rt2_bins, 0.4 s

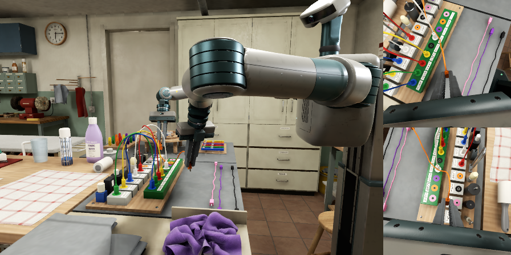R 729 -197 113, -2 37 -93, 100 2 -1, 12. L 542 80 112, 19 -31 -93, -85 -53 0, 12. Base. Camera 405 964 387, 14 -98 -16, -99 -15 0

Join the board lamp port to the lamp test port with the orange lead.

0 151 156 133 175 131 129 255 154 68 132 91 103 163 255 128 128 128
